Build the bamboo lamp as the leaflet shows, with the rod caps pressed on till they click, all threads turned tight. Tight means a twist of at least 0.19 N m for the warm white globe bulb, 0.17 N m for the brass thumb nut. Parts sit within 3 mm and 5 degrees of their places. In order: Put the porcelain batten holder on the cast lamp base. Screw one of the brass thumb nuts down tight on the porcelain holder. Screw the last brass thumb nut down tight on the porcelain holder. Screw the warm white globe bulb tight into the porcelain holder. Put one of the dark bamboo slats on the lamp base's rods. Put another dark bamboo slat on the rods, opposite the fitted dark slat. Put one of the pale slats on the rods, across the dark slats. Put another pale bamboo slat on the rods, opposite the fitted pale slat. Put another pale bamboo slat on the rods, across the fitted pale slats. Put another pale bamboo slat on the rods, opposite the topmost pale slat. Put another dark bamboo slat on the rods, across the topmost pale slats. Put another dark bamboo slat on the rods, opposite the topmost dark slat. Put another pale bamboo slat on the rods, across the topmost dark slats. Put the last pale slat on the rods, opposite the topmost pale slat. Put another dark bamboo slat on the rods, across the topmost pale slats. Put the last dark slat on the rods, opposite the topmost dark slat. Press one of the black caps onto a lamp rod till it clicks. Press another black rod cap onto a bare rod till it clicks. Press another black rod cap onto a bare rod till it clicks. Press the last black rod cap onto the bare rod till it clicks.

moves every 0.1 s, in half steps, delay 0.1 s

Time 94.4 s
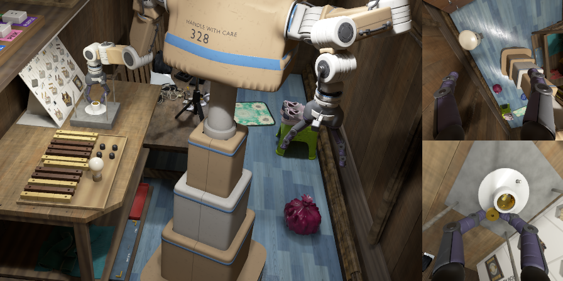C535 R396762687499600500415500447023t500480645i500520646e448685648 L580662474500600500408500540126t500575646i500426647e617585511

R501498502500548500500t500513496i500480492
R504498502498584501500t500522491i500469484
R504498502498602501500t500522490i500467482
R501498502499606498500t500522490i500465481
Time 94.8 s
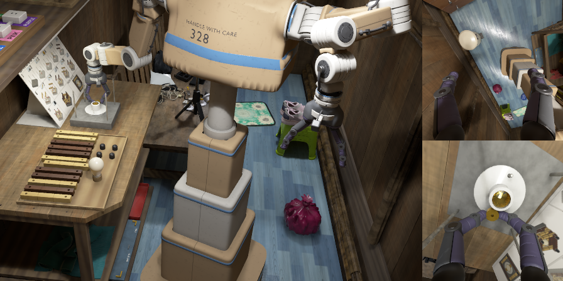C535 R396762687499600500403499477018t500482645i500517646e447685646 L580662474500600500408500540126t500575646i500426647e617585511

R501498502499606498500
R501498502500602500500t500516493i500473487
R501498502502566499500t500506498i500491497
R503498500502522499500t500499500i500501500
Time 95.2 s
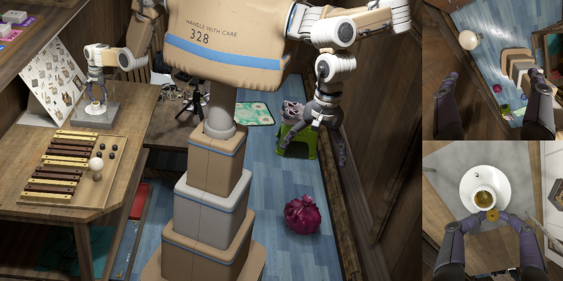C535 R396762687499600500418499557017t500483645i500516646e443685642 L580662474500600500408500540126t500575646i500426647e617585511

R503498500500462500500t500498500i500502500
R501498502500414500500
R501498502500392500500
R501498502500388500500
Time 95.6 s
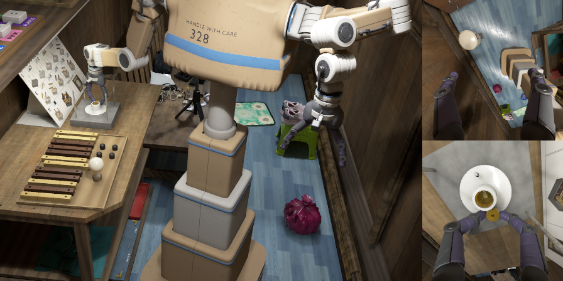C535 R397762687500600500406500534022t500480645i500519646e445685643 L580662474500600500408500540126t500575646i500426647e617585511

R501498502500390500500
R501498502498396501500t500503501i500501501
R501498502498438501500
R501498502498488501500t500498501
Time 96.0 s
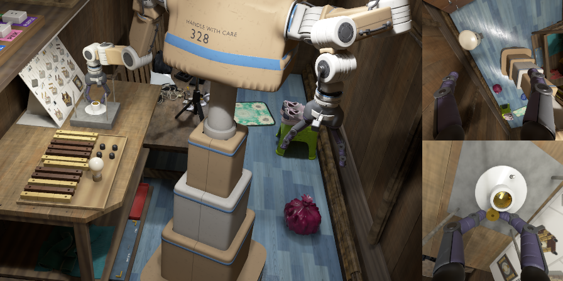C535 R397762687500600500410500456023t500481645i500520646e448685648 L580662474500600500408500540126t500575646i500426647e617585511

R500498500498544501500t500506497i500487495
R500498500500586500500t500512494i500478491
R501498502500604500500t500515494i500478491
R501498502500608500500t500517493i500476489
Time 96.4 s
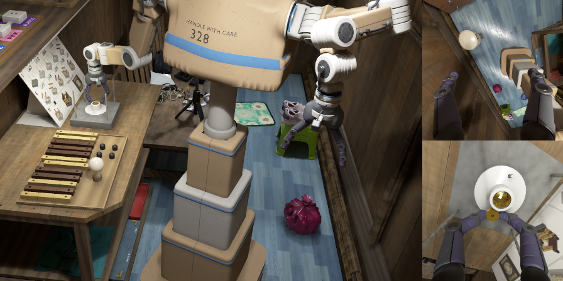C535 R397762687500600500403500477018t500482645i500517645e447685646 L580662474500600500408500540126t500575646i500426647e617585511

R501496502500608500500t500519492i500473487
R501496502500600500500t500515494i500477490
R501496502500564500500t500505498i500492497
R501498502500520500500t500498500i500501500
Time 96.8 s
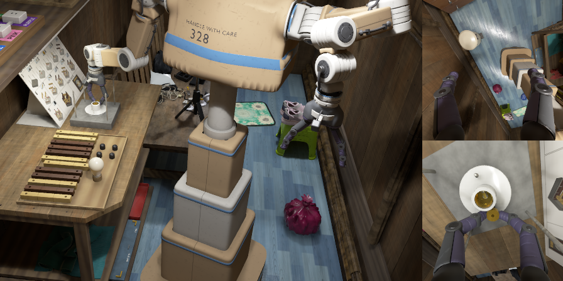C535 R397762687499600500414500552017t500483645i500517645e444685643 L580662474500600500408500540126t500575646i500426647e617585511

R501498502502462499500t500498500i500502500
R501498502502414499500
R501498502500392500500
R501498502500388500500
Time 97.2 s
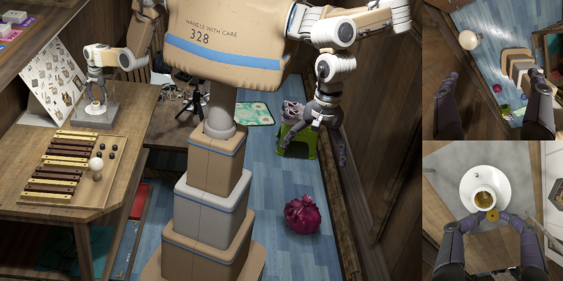C535 R396762687500600500406500534023t500480645i500520646e445685643 L580662474500600500408500540126t500575646i500426647e617585511

R501498502500388500500
R502498503498396501500t500503501i500497501
R501498502498438501500t500500501
R501498502498488501500t500503499i500495498
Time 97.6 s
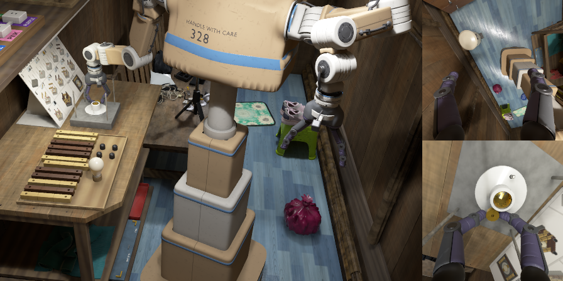C535 R397762687500600501410500456023t500480646i500520646e448685648 L580662474500600500408500540126t500575646i500426647e617585511

R503498500498542501500t500512495i500481492
R503498500498586501500t500521490i500470484
R501498502500604500500t500522489i500467482
R500498500499608498500t500522489
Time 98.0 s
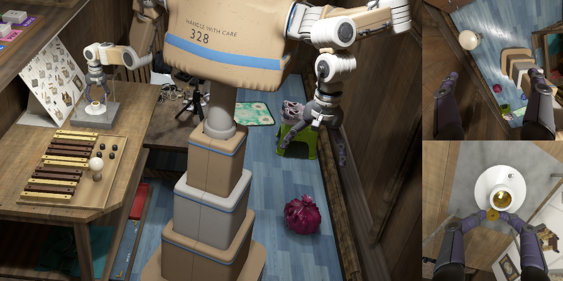C535 R397762687499600500401499486018t500483645i500517645e447685645 L580662474500600500408500540126t500575646i500426647e617585511

R501496502500608500500t500523489i500466482
R501496502500602500500t500517493i500474488
R501496502500566500500t500506498i500490497
R500496500500520500500t500499500i500501500
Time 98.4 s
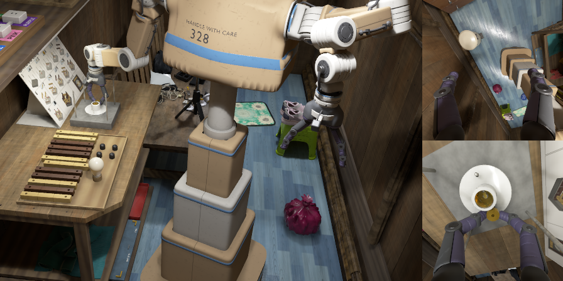C535 R397762687499600500417500556018t500483645i500517645e444685642 L580662474500600500408500540126t500575646i500426647e617585511

R501496502502462499500t500498500i500501500
R501498502502414499500
R501498502500394500500
R501498502500390500500
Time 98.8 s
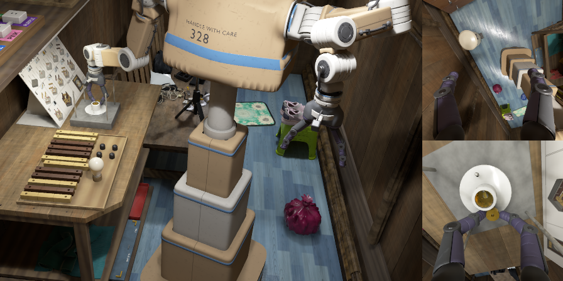C535 R396762687500600500406500533023t500480645i500520646e445685644 L580662474500600500408500540126t500575646i500426647e617585511

R501498502498390501500
R501498502498398501500t500500501i500497501
R501498502498436501500t500507498i500489496
R501498502500486500500t500517493i500475489
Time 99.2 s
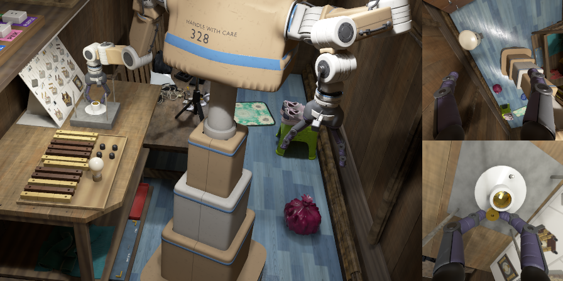C535 R396762687500600500410500457023t500480645i500519646e448685648 L580662474500600500408500540126t500575646i500426647e617585511

R501498502500544500500t500523489i500466481
R503498500498586501500i500468482
R503498500498604501500t500523490i500467482
R503498500500608500500
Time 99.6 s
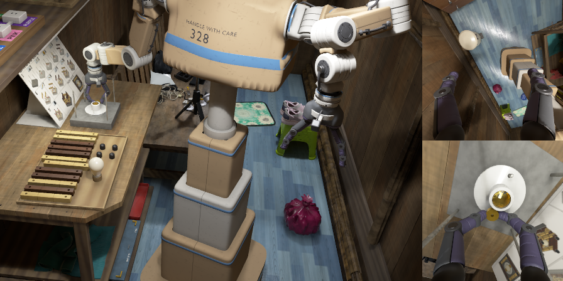C535 R396762687499600500403499477017t500482645i500516645e447685647 L580662474500600500408500540126t500575646i500426647e617585511

R501498502500610500500
R501498502499602498500t500517493i500474488
R501498502499566498500t500506498i500491497
R501498502502522499500t500499500i500501500
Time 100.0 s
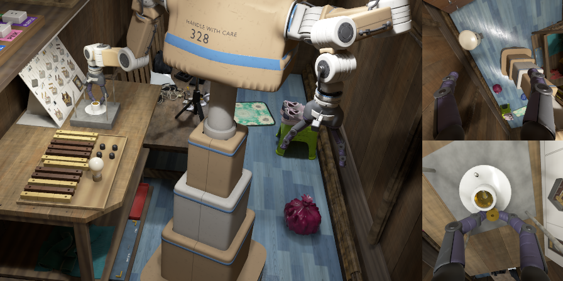C535 R397762687499600499414500551017t500483645i500516645e444685643 L580662474500600500408500540126t500575646i500426647e617585511

R503498500503462500500t500498500i500502500
R501498502500414500500
R501498502500392500500
R501498502500388500500
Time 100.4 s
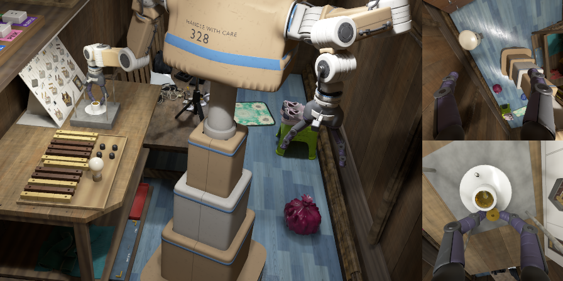C535 R397762687500600500406500534022t500480645i500519646e445685644 L580662474500600500408500540126t500575646i500426647e617585511

R501498502498390501500e509500513
R501498502498398501500t500502500i500495499
R501498502498438501500t500512496i500482493
R501498502500488500500t500521491i500470485
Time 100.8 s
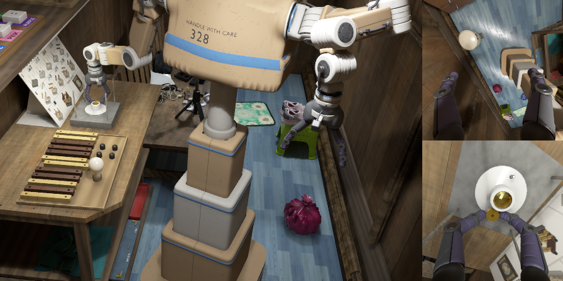C535 R396762687500600500410500456022t500480645i500519646e448685647 L580662474500600500408500540126t500575646i500426647e617585511

R501498502500544500500t500523489i500467482
R501498502500586500500i500466482
R501496502498606501500t500522489
R501496502500608500500
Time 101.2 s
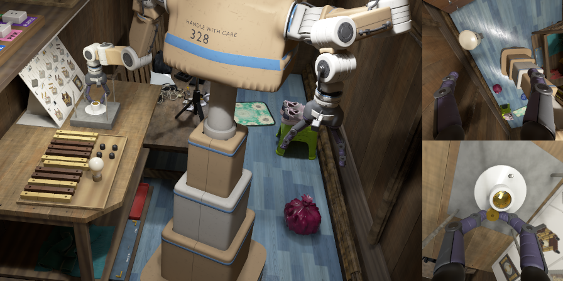C535 R397762687500600500403500477017t500483644i500516645e447685646 L580662474500600500408500540126t500575646i500426647e617585511

R501498502500610500500
R501496502500600500500t500517493i500474488
R503496500500566500500t500506498i500491497
Rt500499500i500501500
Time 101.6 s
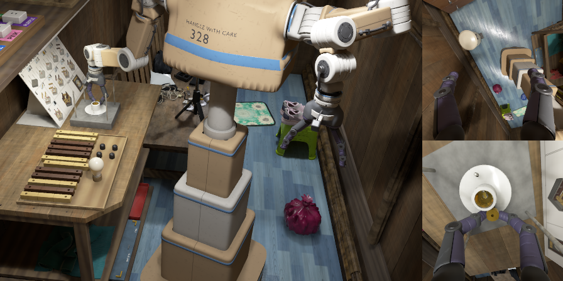C535 R397762687499600500414500551017t500483645i500516645e444685643 L580662474500600500408500540126t500575646i500426647e617585511

R501498502502492499500t500498500i500502500
R501498502500472500500
R501498502500464500500
R501498502500462500500
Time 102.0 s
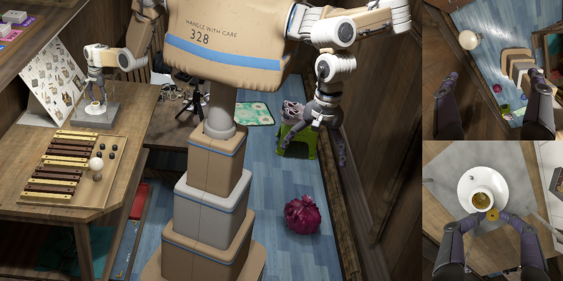C535 R397762687499600500415500553022t500480645i500519646e444685642 L580662474500600500408500540126t500575646i500426647e617585511

R501498502500462500500
R501498502500458500500
R501498502500434500500
R501498502500406500500i500499499
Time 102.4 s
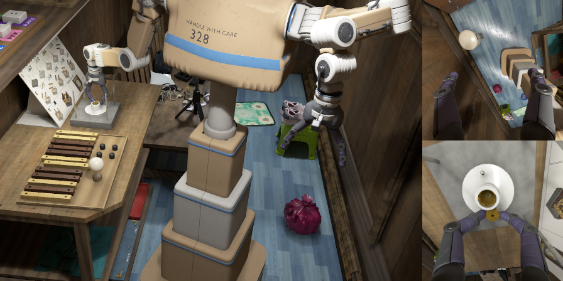C535 R396762687500600500402500522023t500480645i500519646e446685644 L580662474500600500408500540126t500575646i500426647e617585511

R501498502498390501500
R501498502498398501500t500501499i500498499
R501498502498434501500
R503498500500476500500t500501500
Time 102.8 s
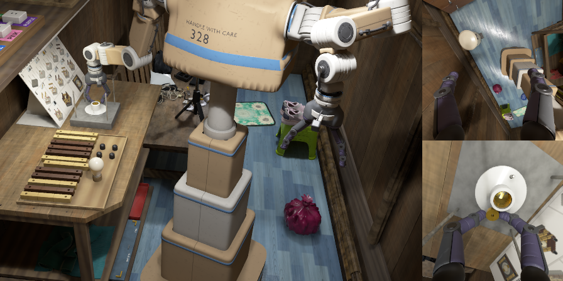C535 R396762687500600500410500456022t500480645i500519645e448685648 L580662474500600500408500540126t500575646i500426647e617585511

hold
Ri500498500
R501500502t500502500
hold
Rt500504499i500493498
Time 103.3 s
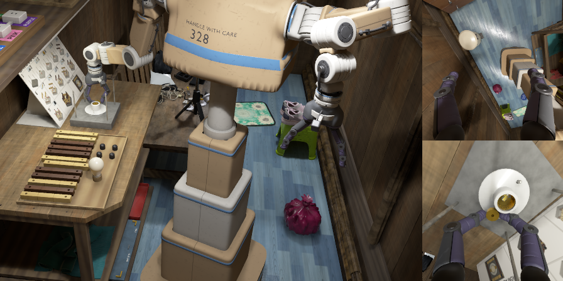C535 R397762687500600500415500447021t500481645i500519645e448685648 L580662474500600500408500540126t500575646i500426647e617585511

R501498502498504501500t500511496i500483494
R501498502498528501500t500515494i500476490
R501498502500568500500
R501498502500596500500t500516494i500477490
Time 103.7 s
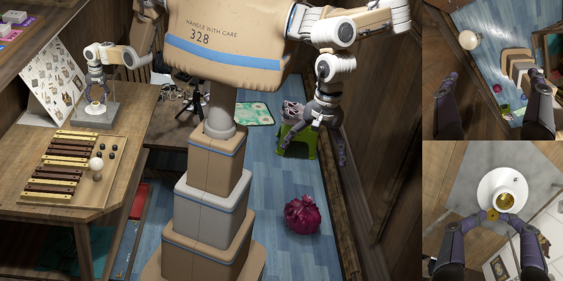C535 R396762687499600500409499459018t500482645i500517645e448685648 L580662474500600500408500540126t500575646i500426647e617585511

R503498500500608500500t500517493i500476489
R501498502500610500500t500519492i500472487
R501498502499610498500t500522490i500469484
R501498502500486500500t500511496i500483494
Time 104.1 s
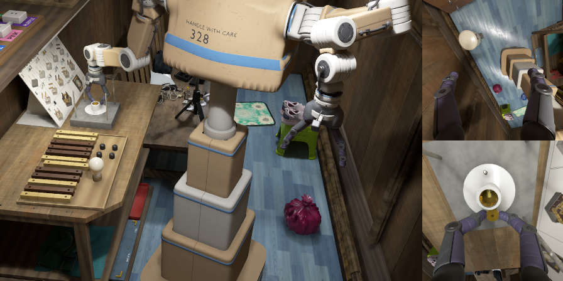C535 R396762687499600499406499535018t500482645i500517645e446686644 L580662474500600500408500540126t500575646i500426647e617585511

Rt500499500i500499500
Rt500497500i500502500
Ri500502500
hold
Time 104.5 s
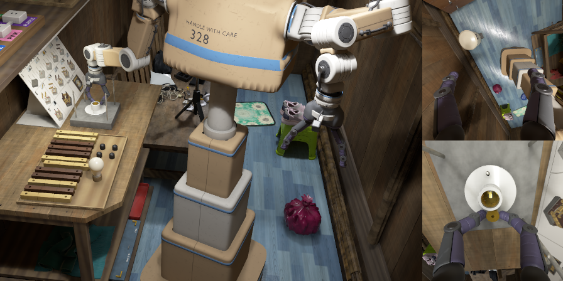C535 R397762687499600500402499520022t500480645i500519646e446686644 L580662474500600500408500540126t500575646i500426647e617585511

hold
Rt500499500i500500499
hold
hold
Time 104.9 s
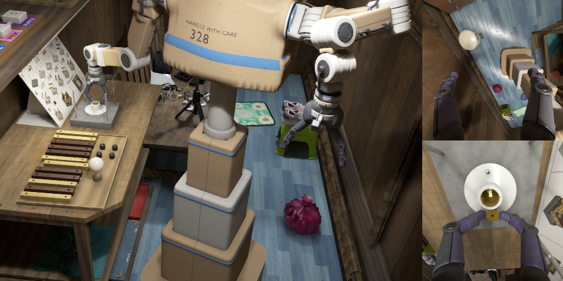C535 R396762687499600500402499519023t500479645i500520645e446686644 L580662474500600500408500540126t500575646i500426647e617585511

R501496502
R501492502
R501490502
hold
hold
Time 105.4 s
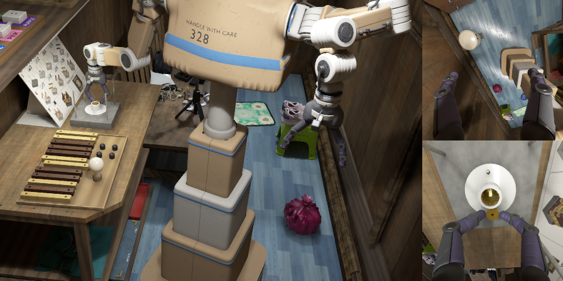C535 R397761687499600500402499519024t500479645i500520645e446686644 L580662474500600500408500540126t500575646i500426647e617585511

Rt500499501i500501501
Ri500502501
R501496502
R500480497t500499500
R500464490500504500500t500498500i500502501
R496462466500512500500t500498500i500502501
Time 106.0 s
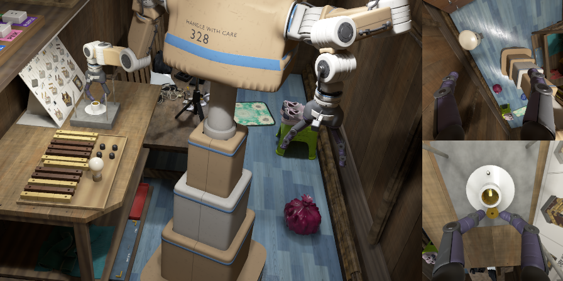C535 R396758687499600500402499519027t500478646i500521646e446686643 L580662474500600500408500540126t500575646i500426647e617585511

R489468436500518500500t500498500
R492482405500524500500i500501500
R498494386499528498500i500501500
R510504380497526500500
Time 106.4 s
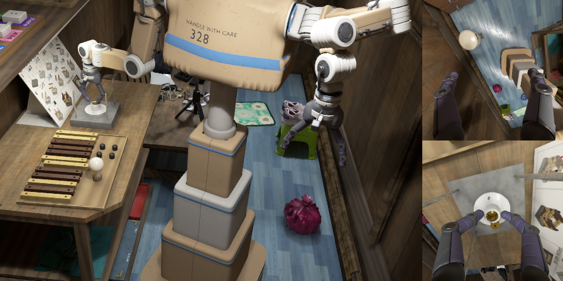C535 R395753671499600501406499533031t500476646i500523647e451688636 L580662474500600500408500540126t500575646i500426647e617585511

R523508376498522501500
R533510381498516501500
R536512384499510498500
R534512382499508498500
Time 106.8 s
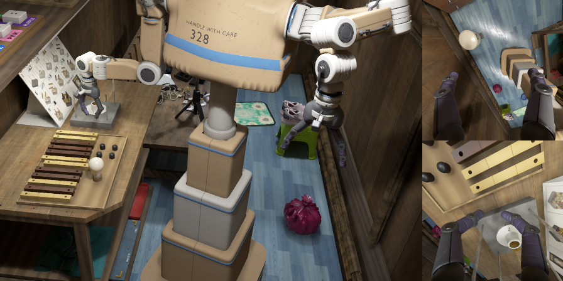C535 R401755642499600501412499547032t500475646i500524647e466690628 L580662474500600500408500540126t500575646i500426647e617585511

R530512383497506500500
R528512380497506500500
R528512380498506501500
R529512382498506501500
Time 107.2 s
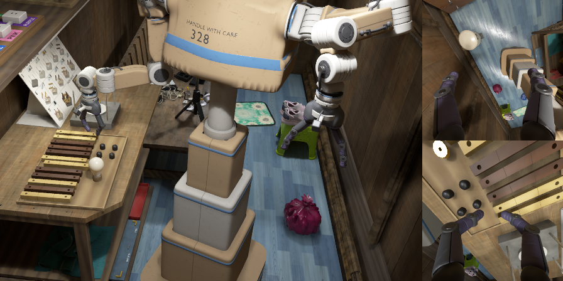C535 R406758619500600501414499551032t500475646i500524647e471689629 L580662474500600500408500540126t500575646i500426647e617585511

R530512383497506500500
R526508398
R521506416499502498500
R515504438499502498500
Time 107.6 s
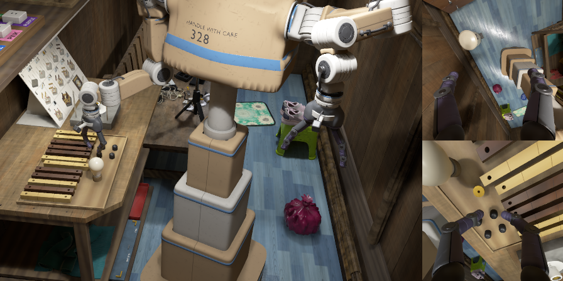C535 R412760596500600501416499554032t500475646i500524647e469689628 L580662474500600500408500540126t500575646i500426647e617585511

R509502461497502500500
R505500479
R505500489
R502498496500500500500
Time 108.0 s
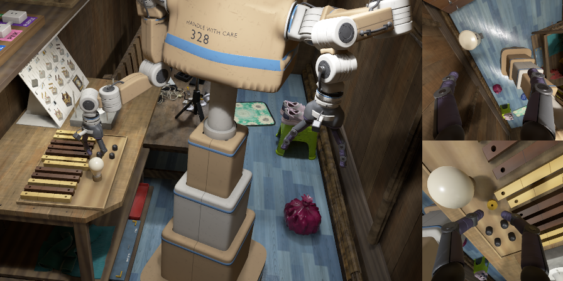C535 R414761588500600500417500555032t500475646i500524647e467689625 L580662474500600500408500540126t500575646i500426647e617585511

hold
R498498504
hold
hold
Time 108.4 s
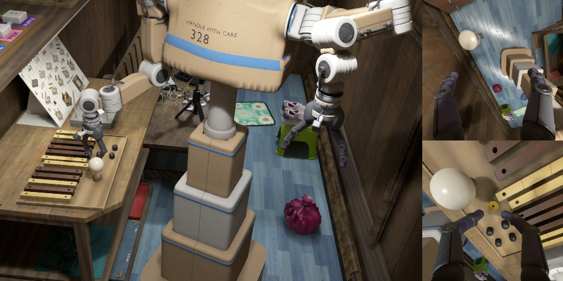C535 R414761587500600500417500555032t500475646i500524647e467689625 L580662474500600500408500540126t500575646i500426647e617585511

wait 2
R498518501
R498538501
R498546501
R500540503
